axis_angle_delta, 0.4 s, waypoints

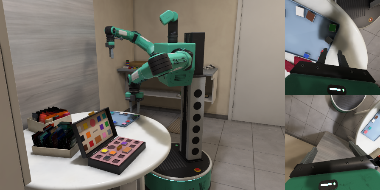R 468 -339 1106, 0 0 -100, 0 100 0, 110. L 390 212 796, 0 1 -100, -89 46 0, 36. Base. Camera 666 1563 1258, -23 -94 -25, -97 24 -1

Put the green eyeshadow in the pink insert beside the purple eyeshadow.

right position: 0.0 0.0 0.0; rotation: 0.16 -0.98 0.10 0.1
left position: -2.4 -7.1 -1.9; rotation: -0.40 0.17 0.90 0.8
base: 0.0 0.0 0.0
